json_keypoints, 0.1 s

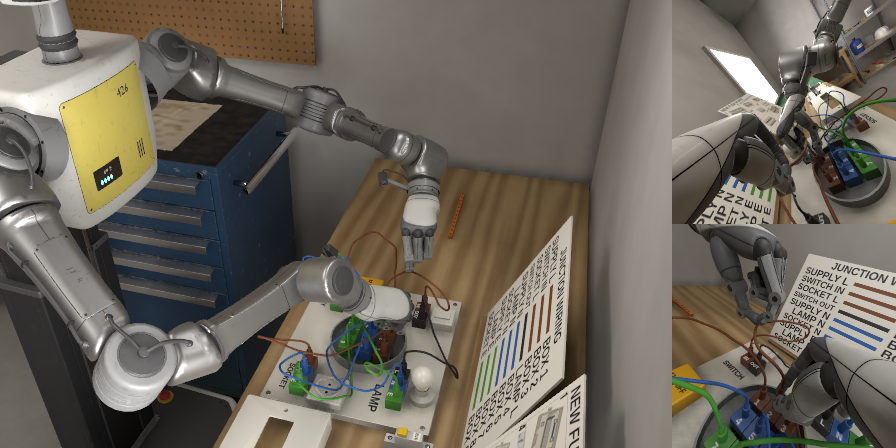R 644 46 75, -10 34 -94, 93 37 3, 0, tips 17 38 134, 18 59 135, 7 49 68, -11 46 60. L 663 130 150, 8 -33 -94, -20 92 -34, 0, tips 19 -46 123, 19 -58 124, 7 -48 68, -12 -47 60. Base. Camera 912 -895 966, -30 77 -56, 94 35 -3
{"right": {"points": [656.6, 5.6, 187.7, 634.7, 42.1, 75.1, 653.3, 49.5, 75.6], "thumb": [16.5, 38.0, 133.5], "index": [17.9, 59.0, 135.2], "middle": [7.2, 48.7, 68.0], "ring": [-11.1, 46.5, 60.4]}, "left": {"points": [653.6, 169.9, 262.5, 661.0, 139.1, 146.3, 665.0, 120.7, 153.2], "thumb": [18.8, -46.1, 123.5], "index": [19.4, -58.1, 124.5], "middle": [7.1, -48.2, 67.9], "ring": [-11.6, -46.9, 60.2]}, "base": [0.0, 0.0, 0.000]}

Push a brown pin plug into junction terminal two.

{"right": {"points": [656.7, 6.1, 178.6, 634.9, 42.7, 66.0, 653.5, 50.2, 66.6], "thumb": [20.3, 73.7, 115.9], "index": [24.8, 23.3, 114.6], "ring": [-11.1, 45.9, 60.6]}, "left": {"points": [653.7, 169.8, 262.3, 661.0, 139.0, 146.2, 665.0, 120.6, 153.0], "thumb": [20.8, -63.2, 114.5], "index": [22.5, -42.5, 115.2], "middle": [7.1, -47.7, 68.4], "ring": [-11.1, -46.3, 60.4]}}
